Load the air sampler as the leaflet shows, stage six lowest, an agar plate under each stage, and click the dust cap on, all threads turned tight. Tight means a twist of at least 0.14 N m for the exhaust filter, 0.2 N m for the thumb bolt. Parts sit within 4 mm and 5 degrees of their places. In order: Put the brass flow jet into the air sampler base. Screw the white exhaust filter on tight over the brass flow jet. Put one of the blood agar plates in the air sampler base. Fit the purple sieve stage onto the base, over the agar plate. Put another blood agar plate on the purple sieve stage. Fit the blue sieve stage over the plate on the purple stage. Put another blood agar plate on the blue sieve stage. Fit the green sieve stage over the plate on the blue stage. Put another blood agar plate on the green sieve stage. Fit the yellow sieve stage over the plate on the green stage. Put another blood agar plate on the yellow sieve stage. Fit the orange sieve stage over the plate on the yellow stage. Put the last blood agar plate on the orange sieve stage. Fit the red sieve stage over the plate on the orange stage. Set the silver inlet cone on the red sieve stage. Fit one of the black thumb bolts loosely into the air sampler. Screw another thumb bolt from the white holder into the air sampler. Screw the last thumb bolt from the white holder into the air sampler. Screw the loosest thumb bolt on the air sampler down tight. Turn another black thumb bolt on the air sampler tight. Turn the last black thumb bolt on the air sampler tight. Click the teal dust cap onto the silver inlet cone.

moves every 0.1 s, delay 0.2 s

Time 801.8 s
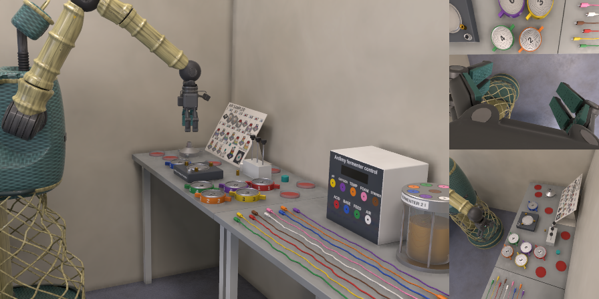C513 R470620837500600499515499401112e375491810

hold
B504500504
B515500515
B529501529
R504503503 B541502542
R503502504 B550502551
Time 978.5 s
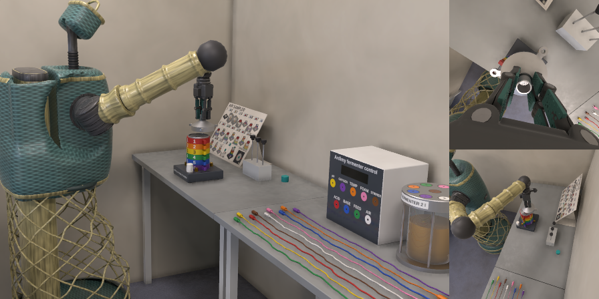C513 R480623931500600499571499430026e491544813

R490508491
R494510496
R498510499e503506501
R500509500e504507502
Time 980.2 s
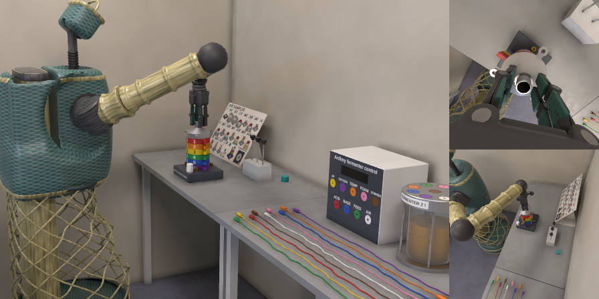C513 R476630927500600499571499429040e492546811

R509471503500497500497e496494498
R521477507500493500500e500501501
R537494511500488500500e506510506
R546508514500485500500e510517511
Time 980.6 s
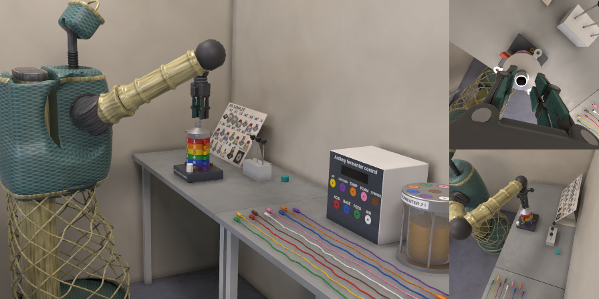C513 R478620928500600499573499432037e490543809

R549514514500485500500e511519513
R548514514500485499500e511519514
R547514514500485499500e510518516
R548515514500485499500e510519517
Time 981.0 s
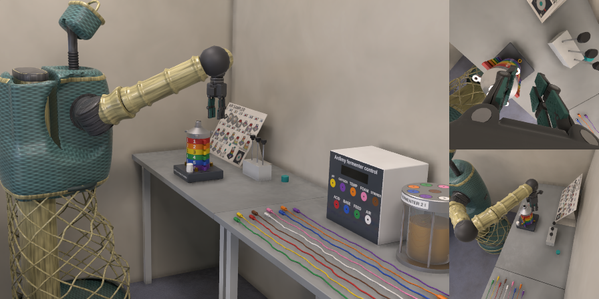C513 R498623933499600499586500449037e493549813

R549516514500484499500e509518518
R548515514501484499500e508517519
R546514514501485499500e507517518
R541513513500487499500e506516519
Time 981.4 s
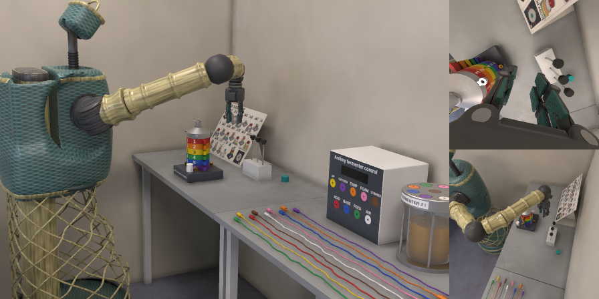C513 R519629939499600498596501471037e498557821

R534511511500489499500e505514517
R525508508501492498500e503509512
R516504505501495498500e502506508
R508502502500497499500
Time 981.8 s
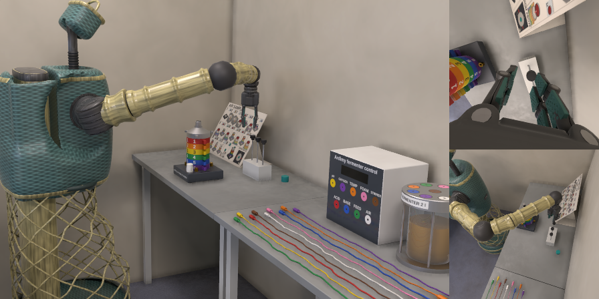C513 R536635944499600499599501489037e501565829

R503501501
hold
hold
hold
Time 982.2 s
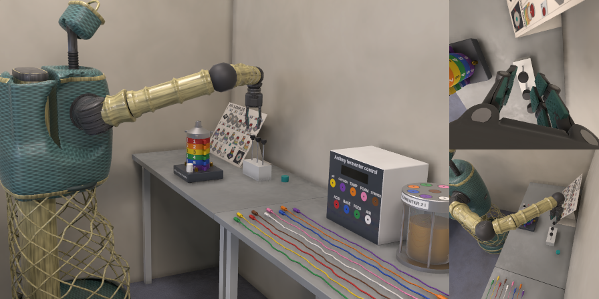C513 R539636945500600499600500493037e501566831

hold
R500508497
R499516493
R499519494
R500518497
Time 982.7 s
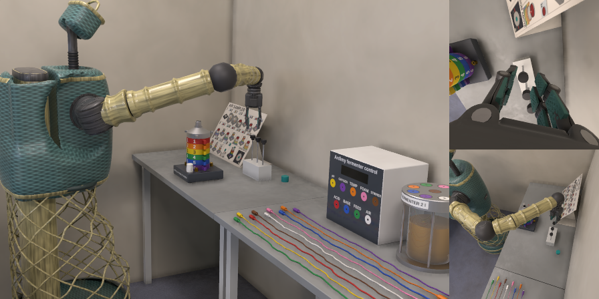C513 R539637944500600499600500493037e501567831

R500515500e503510500
R500512501e502508499
hold
R499501500
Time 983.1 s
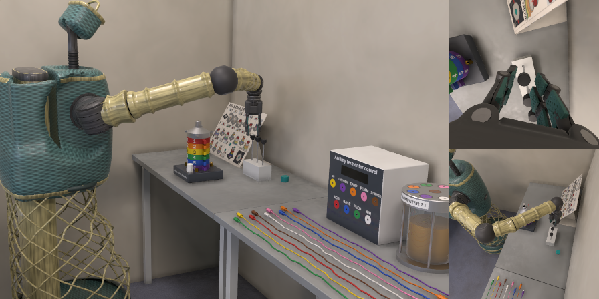C513 R539645943500600499600500493037e502570829

hold
hold
hold
R500500500500500500477
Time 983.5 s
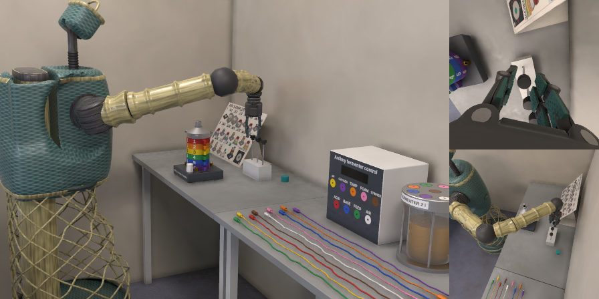C513 R539646943500600499600500493037e502571829

hold
hold
hold
hold
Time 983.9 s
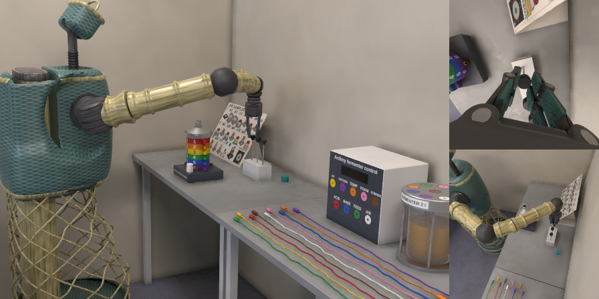C513 R539647943500600499600500493023e502571829

hold
R499491500
R499480500
R499466500e496487499
R499457500500499500500e495484499
R496455499500496500500e494482498
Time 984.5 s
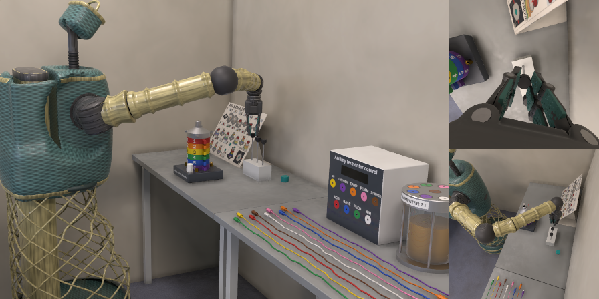C513 R539643943500600499600500493022e502568829

R491458499500491500500e494483497
R487469498500486500500e496488495
R485479498500483500500e498493494
R484485497500482500500e498495494
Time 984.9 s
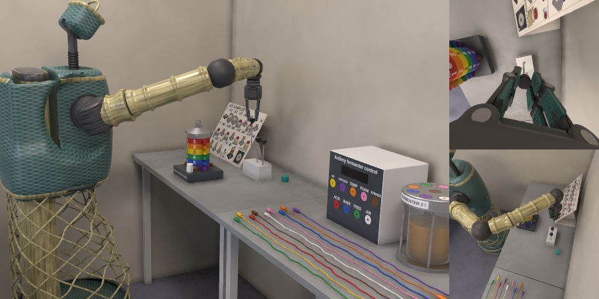C513 R537624942500600499600500500022e499561828

R484487497499482500500e498496494
R484486497499483500500e499498494
R483486497500482500500e499496494
R484487497500482501500e498496494
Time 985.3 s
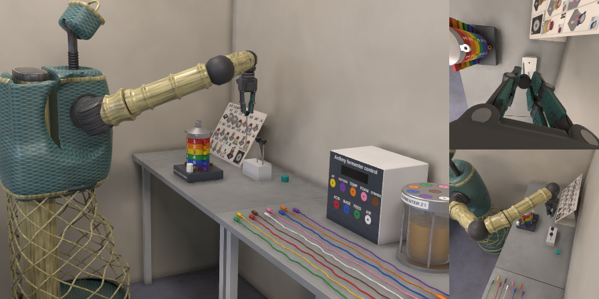C513 R531616941500600499597500526022e498559825

R483486497500482501500e498496495
R484486498500482500500e498496495
R484486498500482500500e498496495
R484487497500482500500e499497496
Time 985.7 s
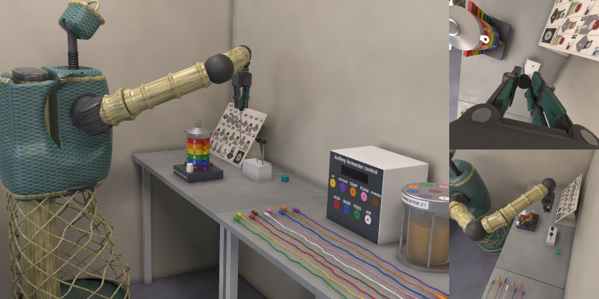C513 R524610940500600499586501551022e498557822

R484487497500482500500e499498496
R484487497499483500500e499498497
R483486497499483500500
R483486497500482500500
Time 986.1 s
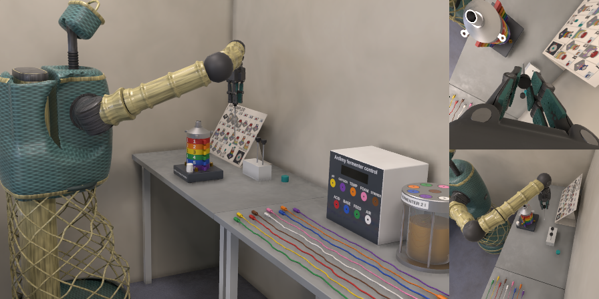C513 R517604939500600500568500573022e497555820

R484486497500482500500
R484486497500482501500
R483487498500482501500e500500499
R483487498500482500500e500500498
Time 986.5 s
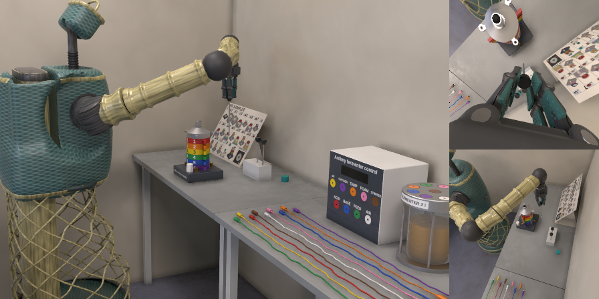C513 R510598937501600499546500589022e496553818

R484487497500482500500e499498498
R484487497499482500500e499498499
R484488497499482500500
R484491498500482500500
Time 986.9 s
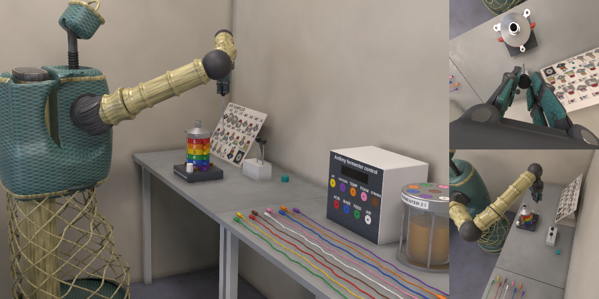C513 R503593936500600499520500598022e496553817

R483492497500483500500
R484494497500483500500
R485496497500483501500e502504499
R487497498500485501500e502505500
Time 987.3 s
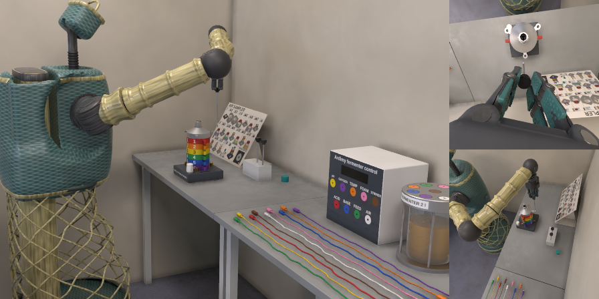C513 R495588935501600499493501600022e495552816

R490499498500489500500e501503500
R493502499500493500500
R496504500500496500500
R498503500
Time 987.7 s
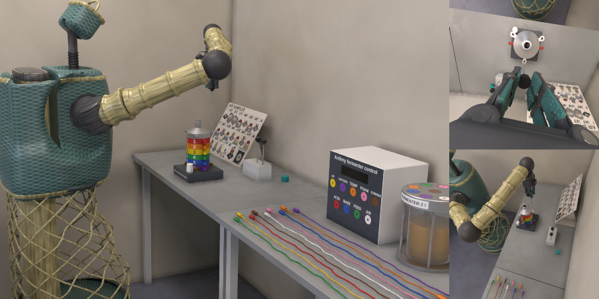C513 R490587934500600499471501596022e496553816

R499501500
hold
hold
hold
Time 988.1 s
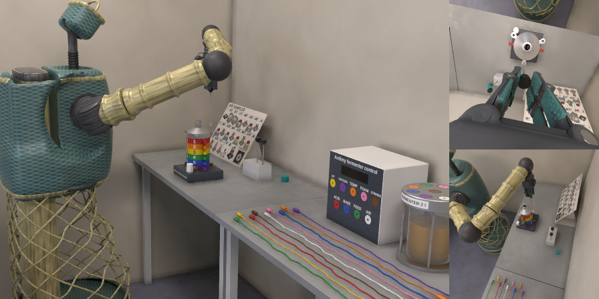C513 R489588933500600499467501595022e496554815

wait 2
R503502502500499501500
R506505503
R505507503500500501500
R502507502
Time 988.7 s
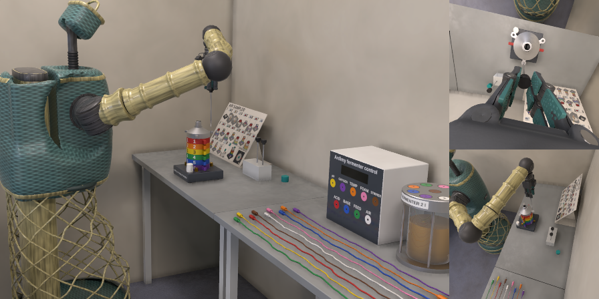C513 R490589934499600499467500594022e496554816

R500507501
R500507500
R500507500
R500506500
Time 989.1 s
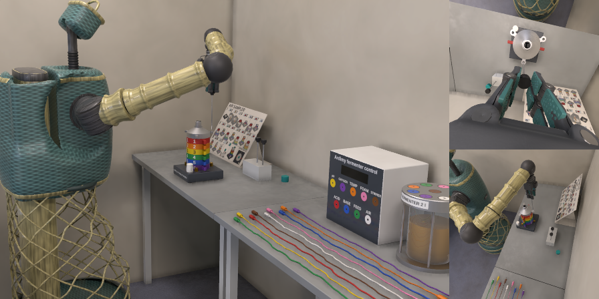C513 R491592935499600499467500594022e497555816

R499503500
hold
hold
hold
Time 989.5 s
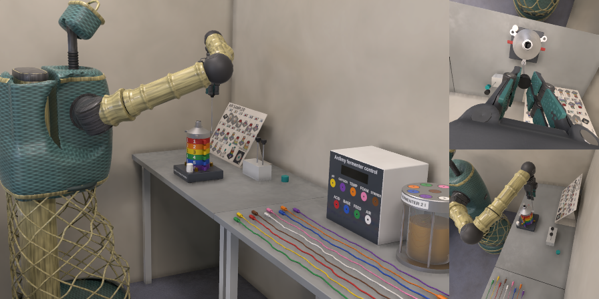C513 R491594934499600499467500594022e497556816

R500509501e503508500
R500520500e505512499
R500532500e506515498
R499540500e506517497
R499544500e506519498
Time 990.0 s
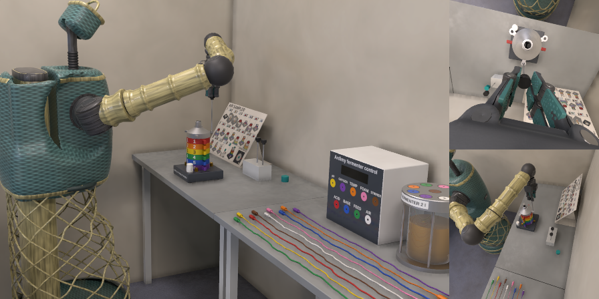C513 R491599934499600499467500594022e498559815

R500542500e506519498
R500538500e505517498
R500533500e504515499
R499524500e503511499
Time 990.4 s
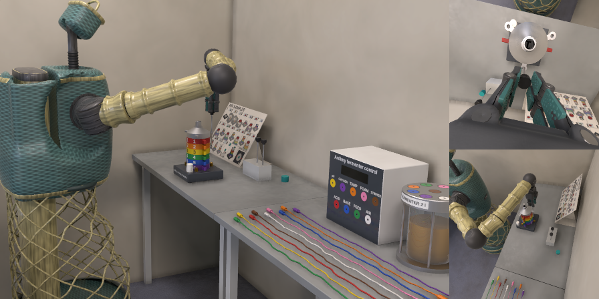C513 R491617934499600499467500594022e501567815

R499515500
R500506500
hold
hold
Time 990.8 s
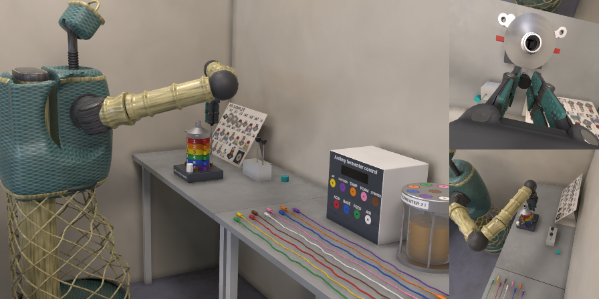C513 R491629934499600499467500594022e502572814

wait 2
R499502501
R499505500
R500506500
R500505500
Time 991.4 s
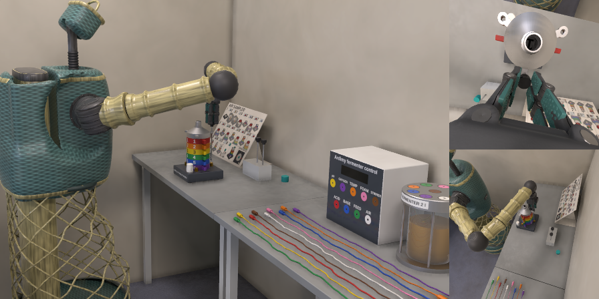C513 R491629934499600499467500594022e502572814

R500506500
R499506500
R499505500500500499500
R499504500500501499500
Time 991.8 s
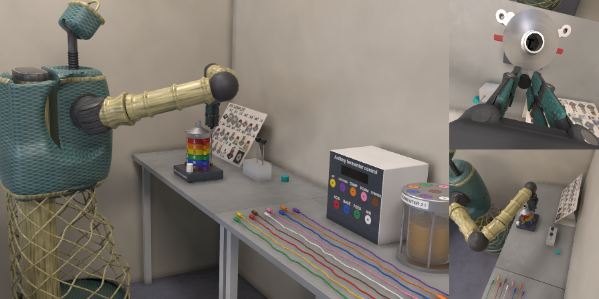C513 R491632934499600499467500594022e502573814

R499503500500507499500e501503500
R501501500500513500500
R501501501500516500500
R500501502499517500500
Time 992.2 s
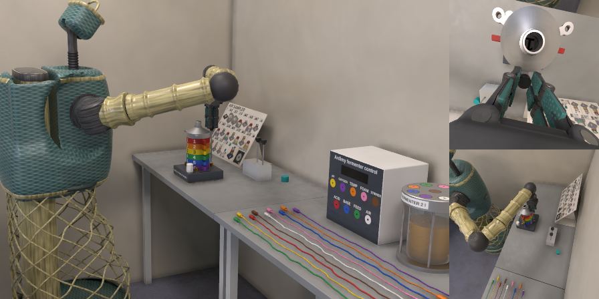C513 R490634934500600500471501596022e503574814

R499501501500517500500
R498501501500517500500e500500500
R498501499500517500500
R498501498500516500500
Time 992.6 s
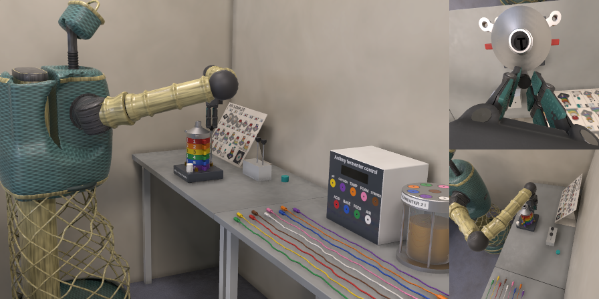C513 R490634934500600499495501600022e502571814

R499501498500516500500
R500501498500517500500
R500501499500517500500e500500500
R499501500499519500500
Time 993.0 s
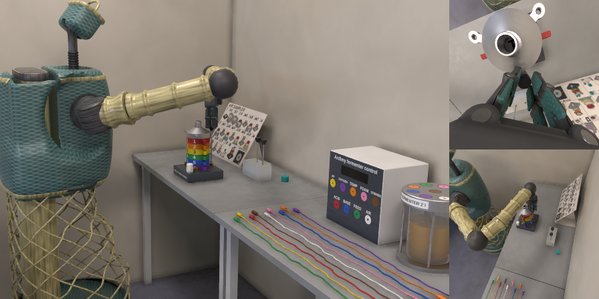C513 R490634934500600500520500598022e502570814

R499501500500530501500
R499501500500543501500e497491501
R499501500499549500500e498493501
R499501500500550500500
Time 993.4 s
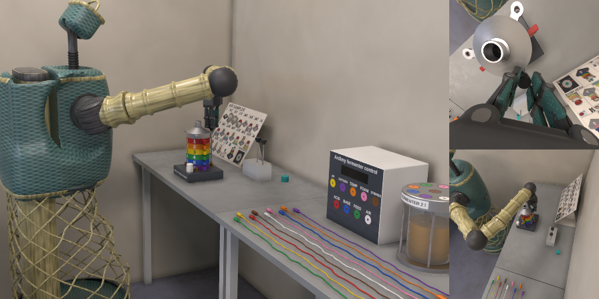C513 R490634934500600500551500586022e501568814

R499501500500551501500e496488501
R499501500500551501500
R499501500500550501500e496488501
R499501500499550500500e497491502
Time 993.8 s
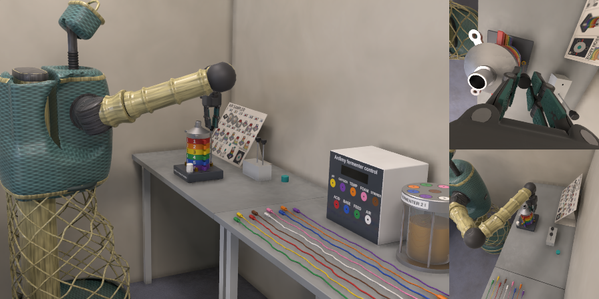C513 R490634934500600499596500527022e500564814

R499501500499550501500
R499501500500550501500e495487502
R499501500500550500500
R499501500500549500500e494486502
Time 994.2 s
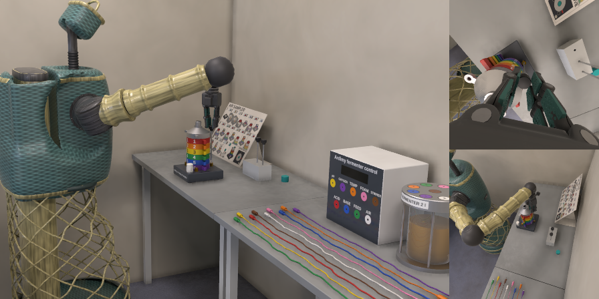C513 R490634934500600499589500454022e498558815

R499501500500550500500
R499501500500550501500e494486503
R499501500500550500500e494487503
R499501500500550500500
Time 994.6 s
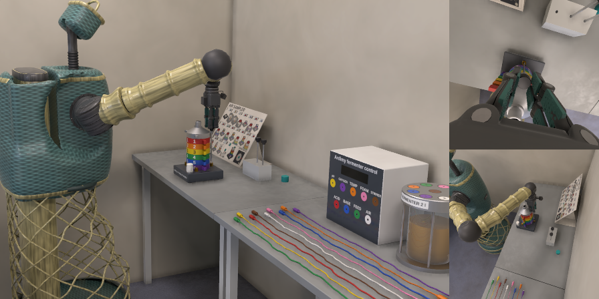C513 R490634934500600499532499405022e495551816

R499501500500550501500e492484505
R499501500500549500500e493486505
R499501500500549500500
R499501500500547501500e490483506
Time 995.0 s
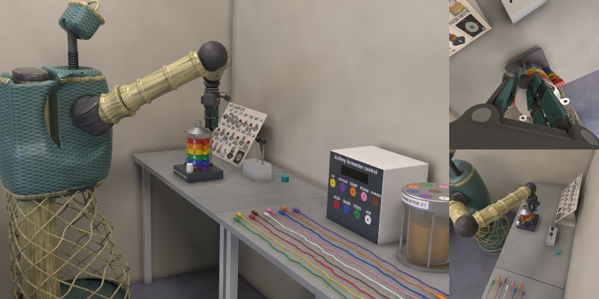C513 R490634934500600499458499409022e491544818

R499499500500529500500
R499498500500510500500
R499497500
hold
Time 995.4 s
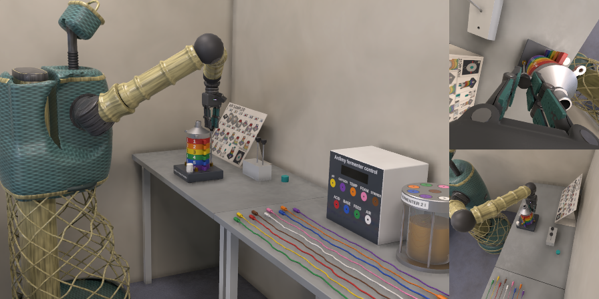C513 R490634934500600499413500451022e488538819

hold
R499497500500499500511
hold
hold
R499500501
